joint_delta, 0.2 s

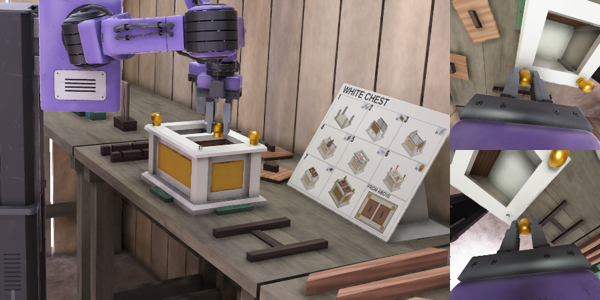R joints 103 46 78 132 -56 -99 -139, 350 -105 1026, 1 0 -100, 96 -28 1, 26. L joints 160 10 12 137 -21 -34 157, 355 201 1007, 0 0 -100, -92 -40 0, 26. Torso joints 821. Base. Camera 143 -1756 1417, 13 96 -26, 99 -12 5

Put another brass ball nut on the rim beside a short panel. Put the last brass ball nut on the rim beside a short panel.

R465472546532514464289490 L500500500500500500500490 B500500500
